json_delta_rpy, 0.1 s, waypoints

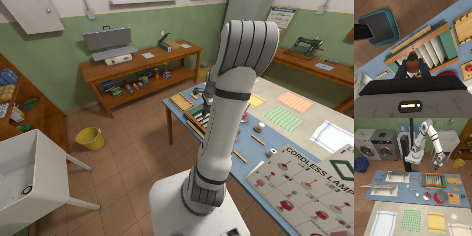R 460 -225 229, 1 0 -100, 99 -17 1, 31. Base. Camera -3 126 772, 63 -21 -75, -32 -95 0

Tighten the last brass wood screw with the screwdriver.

{"arm": {"position": {"x": 0.0, "y": 0.0, "z": -6.1}, "rotation": {"roll": -0.1, "pitch": 0.6, "yaw": -49.1}, "grip": 0.01}, "base": {"forward": -0.1, "left": 0.0, "turn_left": 0.0}}
